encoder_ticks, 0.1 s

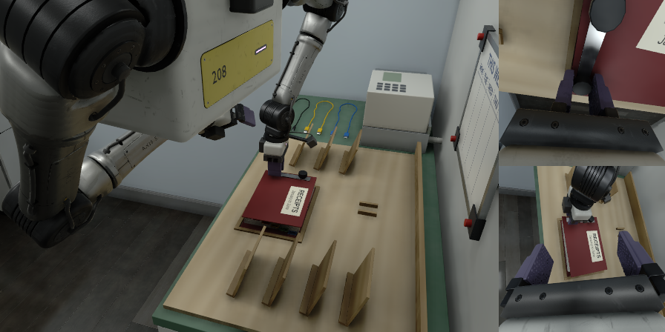R joints -34 -3 -89 105 -39 -48 150, -92 275 285, 20 81 -55, 88 10 47, 94. L joints -11 78 -93 110 -25 -34 -58, -53 449 73, 0 0 -100, 19 -98 0, 25. Torso joints 616. Base. Camera 364 -507 721, -40 75 -52, 89 46 -2
1657,2016,1033,3242,1601,1507,3753,94,1921,2940,995,3303,1766,1656,1393,25,616,0,0,2048

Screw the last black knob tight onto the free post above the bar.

1657,2016,1034,3242,1602,1507,3753,94,1947,2941,968,3303,1764,1653,1229,15,615,0,0,2048
